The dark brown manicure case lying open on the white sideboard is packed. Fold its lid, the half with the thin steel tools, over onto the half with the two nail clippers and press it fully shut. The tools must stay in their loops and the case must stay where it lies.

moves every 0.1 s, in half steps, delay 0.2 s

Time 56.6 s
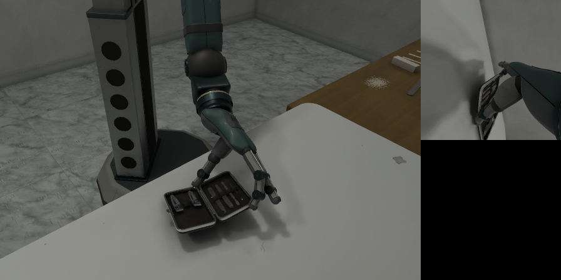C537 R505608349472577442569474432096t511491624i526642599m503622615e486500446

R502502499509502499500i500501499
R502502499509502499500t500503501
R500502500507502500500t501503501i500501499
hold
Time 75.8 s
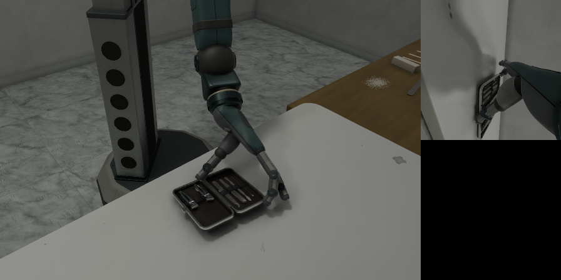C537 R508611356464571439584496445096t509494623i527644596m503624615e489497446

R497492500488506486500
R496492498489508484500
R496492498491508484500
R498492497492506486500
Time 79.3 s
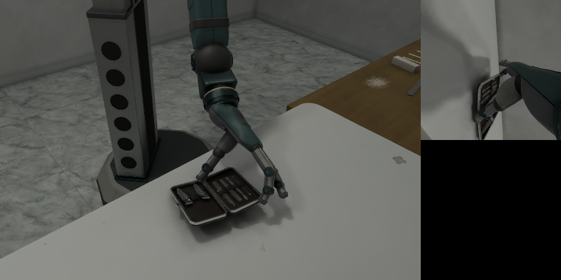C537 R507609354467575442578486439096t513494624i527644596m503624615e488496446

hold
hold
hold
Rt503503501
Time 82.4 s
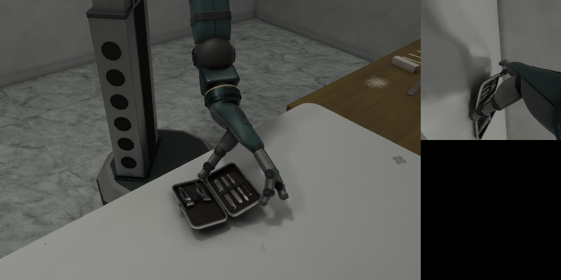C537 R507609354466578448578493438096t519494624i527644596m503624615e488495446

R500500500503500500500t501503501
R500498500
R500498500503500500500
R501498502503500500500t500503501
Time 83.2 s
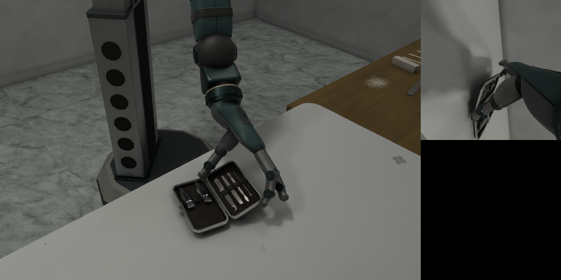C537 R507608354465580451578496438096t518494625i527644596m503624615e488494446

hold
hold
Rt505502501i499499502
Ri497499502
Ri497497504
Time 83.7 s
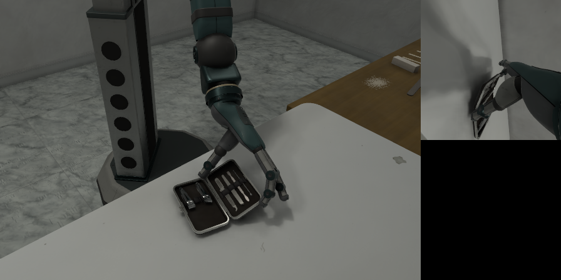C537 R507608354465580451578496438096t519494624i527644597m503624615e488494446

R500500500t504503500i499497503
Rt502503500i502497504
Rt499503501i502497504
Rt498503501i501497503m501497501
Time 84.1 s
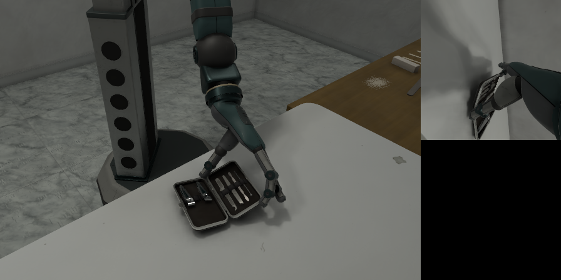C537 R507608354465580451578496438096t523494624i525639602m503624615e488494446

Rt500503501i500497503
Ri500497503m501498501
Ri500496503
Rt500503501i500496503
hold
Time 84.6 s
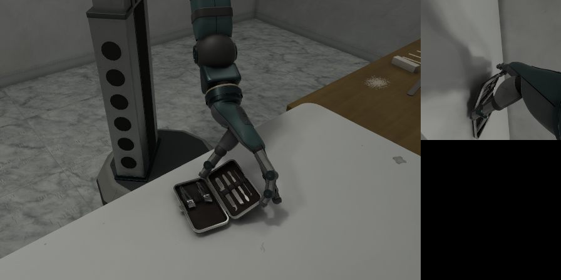C537 R507608354465580451578496438096t522494624i526633608m504624615e488494445

Rt496503501i498499501
Rt495503501i497499501
Rt497503501i498496503
Rt500503501i500496503
Rt503503500i502496503
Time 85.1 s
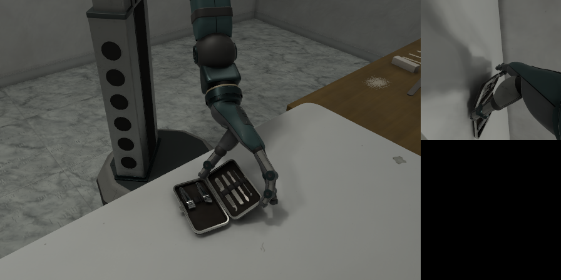C537 R507608354465580451578496438096t518494625i524631610m504624615e488494445

Rt504503500i502496503m499497501
Ri501496502
Rt499503501i500496503
Ri500496502
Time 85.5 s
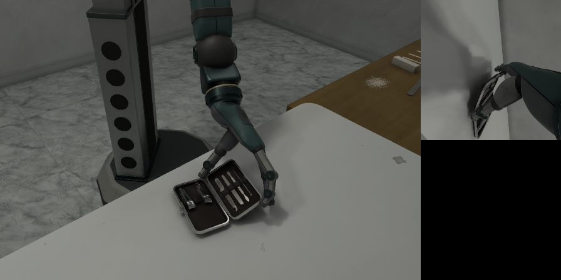C537 R507608354465580451578496438096t521495624i525625614m503624615e488494446

Rt500503501i500496502
hold
hold
hold
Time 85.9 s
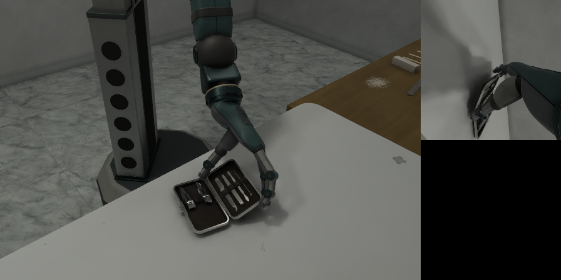C537 R507608354465580451578496438096t520494625i525620617m503624615e488494446

Rt496504501i497498501
hold
hold
Ri499498501
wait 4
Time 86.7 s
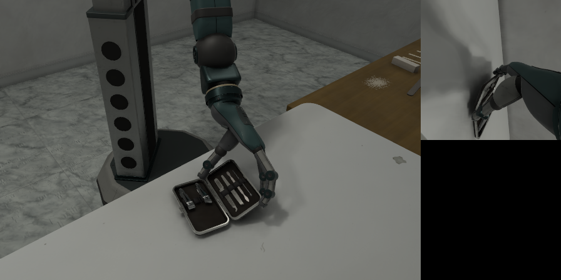C537 R507608354465580451578496438096t517495625i522617618m503624615e488494446

hold
Rt496504501i500498501
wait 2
Ri500498501
hold
Rt500501500i499498501m499498501
hold
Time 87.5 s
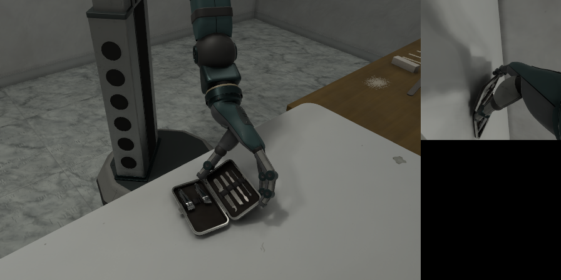C537 R507608354465580451578496438096t512496625i522614620m503623615e488494445

hold
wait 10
Rt503492498i500498501m500504498
Rt503491497i501498501m501504498
Rt503491497m501504498
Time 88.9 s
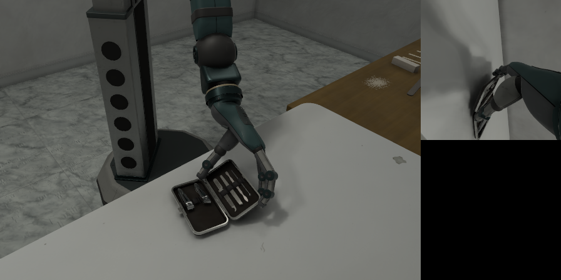C537 R507608354465580451578496438096t512494625i522613620m502623615e488494446

Rt503491497i500498501m501504498
Rm500504498
Rt502495498m500504498
Rt500496499i499498501m500504498
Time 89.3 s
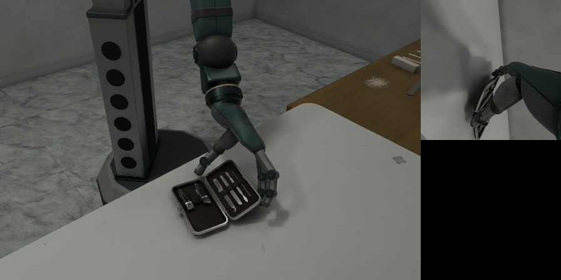C537 R507608354465580451578496438096t516483621i522611621m503629612e488494446

Rt500496499i498498501m500504498
Rm500504498
Rt500501501i499498501m500504498
Rt500503501i500498501m500504497
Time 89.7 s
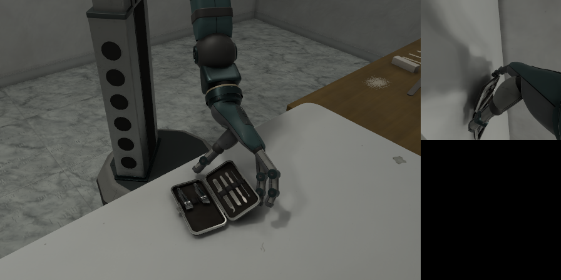C537 R507608354465580451578496438096t517479620i521610622m503634610e488494446

Rt500502501i501498501m500504498
Rt500499499i502498501m500504498
Ri502498501
R499494498t500499500m500503499
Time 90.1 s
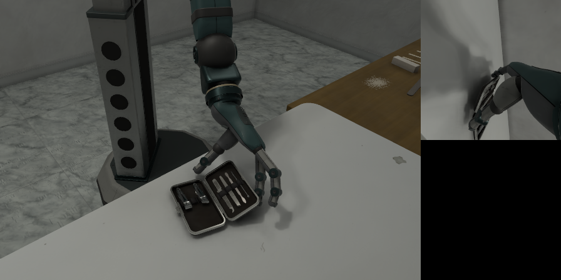C537 R507608354465580451578496438096t517481620i522608623m502639607e488494446

R496488498t501498499i500498501m500502499
R493482497i499499500m500502498
R490478497500502500500t501499500i499501500m500502499
R485476496t501498499i499502499m500500501
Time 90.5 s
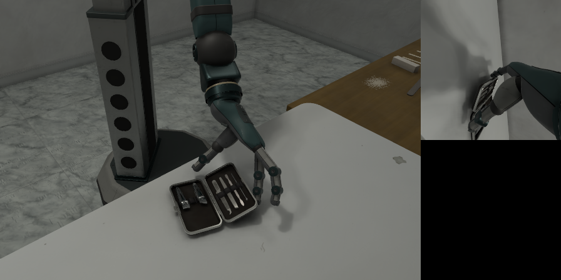C537 R507606354465580451578496438096t518479619i523606624m502642606e488492445

R479474498500502500500t501496499i499501500m501499502
R472474498500504500500t499497498i500501499
R466476500500506500500t499498499i500501500m502499502
R461480500500506500500t498498499i500502499m501499502
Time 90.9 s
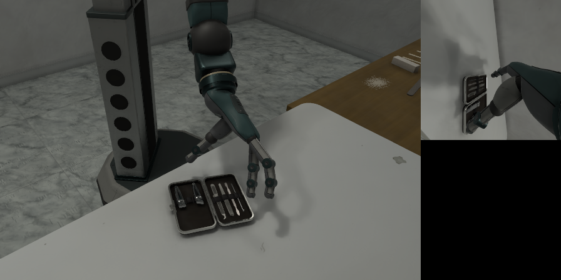C537 R502601353464580452576496436096t519479620i522608623m503642607e486486445

R461486500502508499500t501498499i500502499
R470494502504508495500t500498499i500502499m500499502
R484498501504510492500t500498499m500499502
R490500502506510491500t500499500i500502499
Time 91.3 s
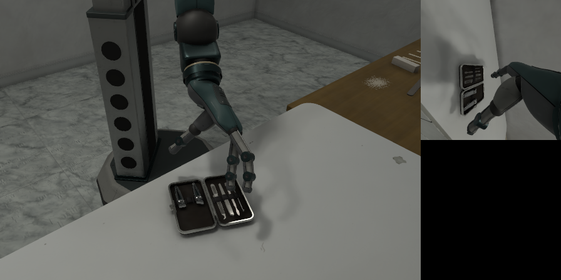C537 R495598353463581455573495432096t518475618i521605624m504641609e483482444

R490500502506510491500t499500500
R491500501506510491500t499499499i500502499
R492502503506510491500i500502499
R492502503506510491500
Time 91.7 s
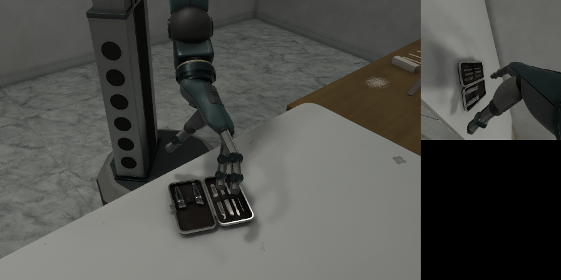C537 R493598354465585461567493426096t517475618i521603625m504640611e481481444

R492502503505512489500t501501500i500502499
R491502501505512489500t501501501i500502499
R492502503506510491500t501501501
R492504503506510491500i500502499
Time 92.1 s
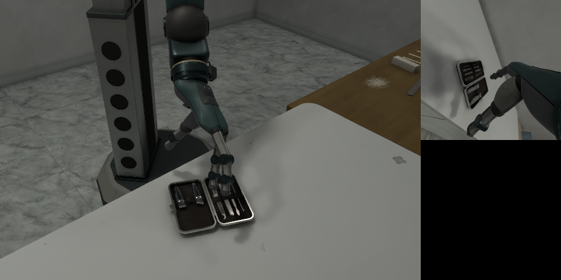C537 R492599355469589467560492420096t517475617i521601626m504640611e480481444

R492504503506510491500t500499499
R492504503506510491500t499499499i500502499
R494504502505512489500i500502500
R494504502505512489500t501501501
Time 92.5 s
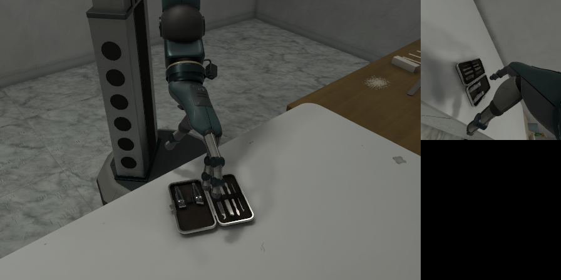C537 R490600356472592473553492416096t518475617i521598627m504640611e479481444

R494504502504510492500
R495504503504510492500i500505499
R495506503506512491500t498499499
R495506503506512491500t498498499i500504499
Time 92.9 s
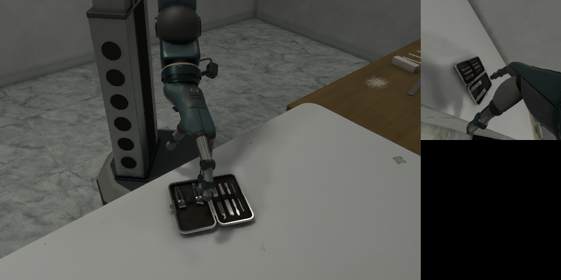C537 R489601356477595479545491411096t518476618i521602626m504640611e478482444

R495506503506512491500
R495506503504512492500
R497506502504510492500i500504499
R497506502504512492500i500504498
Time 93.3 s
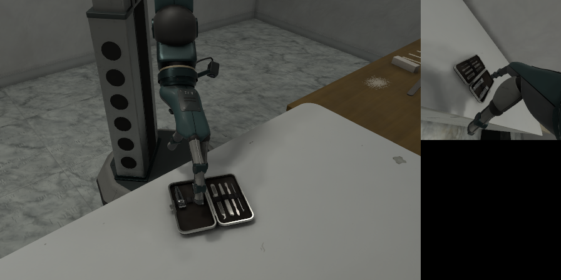C537 R488602357482597484538492408096t517476618i521605624m504640611e478482444

R497506502504512492500
R497506502504510492500i500502499
R497506502503508493500i500502499
R500504503502504496500
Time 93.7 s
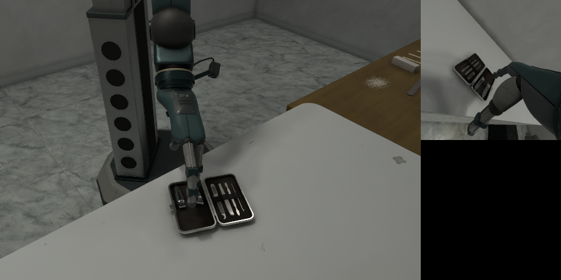C537 R488604358487599489529493404096t517475618i521605624m504640611e477483443

Ri500502499
R500500500i500502499
R500500500500500500500
R500498500t499504501i500509496m500476510
R508490497501494504500t499500498i500518490m500481506
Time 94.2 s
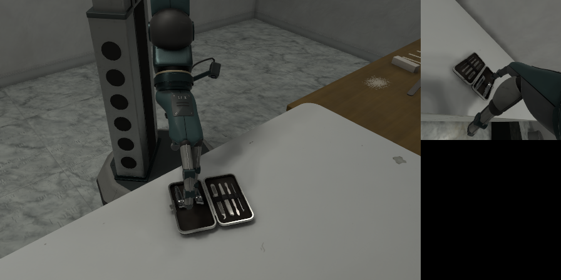C537 R488604358489599490527494404096t516475618i521602625m504640611e477484443

R517484493500488507500t499498497
R525486487501482512500t497497497
R533492484500478514500t500498498m500500499
R537498486501476516500
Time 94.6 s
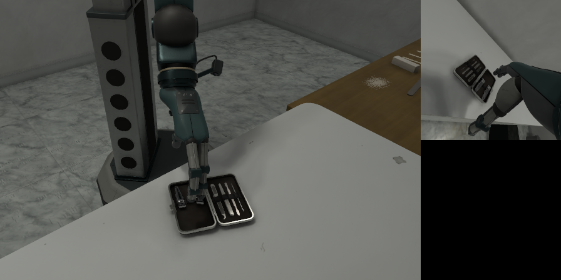C537 R490602357485598490533495406096t515475616i521618617m504621617e478483444

R537502486501476516500
R537504486500476514500
R538508488500476514500
R538510491500476514500
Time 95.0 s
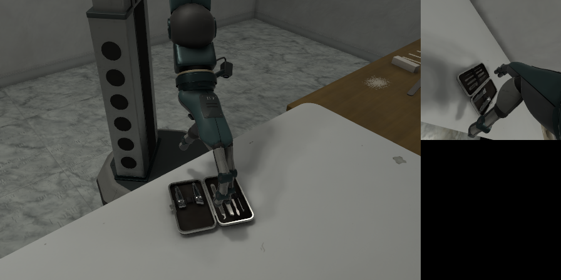C537 R498602353475596487551501414096t516474615i521620615m504621616e482487444

R536510492500476514500
R531514493499478513500
R524516496500484510500
R513510498
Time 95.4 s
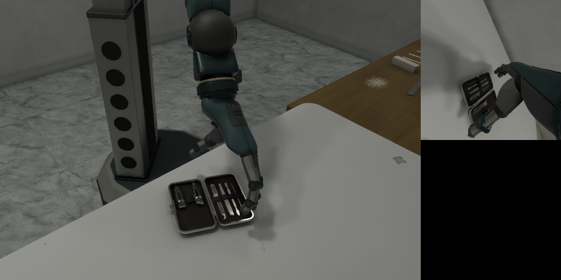C537 R505604351468593482565508424096t516474615i521620615m504621616e486494445

hold
hold
R501500502500500500500
Rt502498500i502501500
Rt505504504i505517488
